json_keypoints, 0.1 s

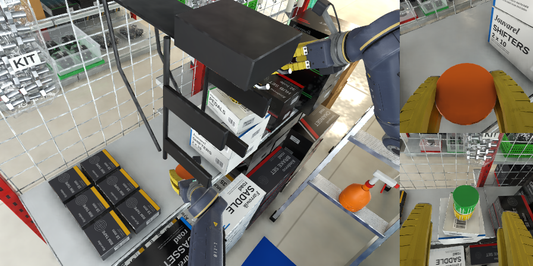R 634 -193 481, 79 3 -62, 4 -100 0, 95. L 679 46 65, 80 -22 -56, -26 -96 0, 67. Camera 280 334 836, 51 -42 -75, -55 -83 9
{"right": {"points": [539.2, -196.7, 555.2, 631.6, -135.7, 481.3, 635.8, -250.7, 481.4]}, "left": {"points": [583.6, 72.0, 132.2, 667.7, 3.6, 64.7, 690.8, 87.8, 64.7]}}

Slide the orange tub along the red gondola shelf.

{"right": {"points": [539.2, -196.9, 555.2, 631.6, -136.1, 481.3, 635.9, -250.9, 481.4]}, "left": {"points": [583.8, 71.7, 129.1, 669.1, 7.9, 61.5, 689.7, 83.0, 61.5]}}
